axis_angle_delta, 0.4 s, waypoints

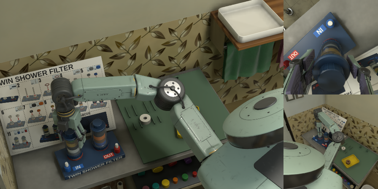R 752 254 117, 0 0 -100, 84 54 0, 66. Base. Camera -268 741 1443, 55 -44 -71, -66 -75 -3

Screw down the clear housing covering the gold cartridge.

position: 0.0 0.0 0.0; rotation: 0.00 0.00 1.00 52.1
base: 0.0 0.0 0.0
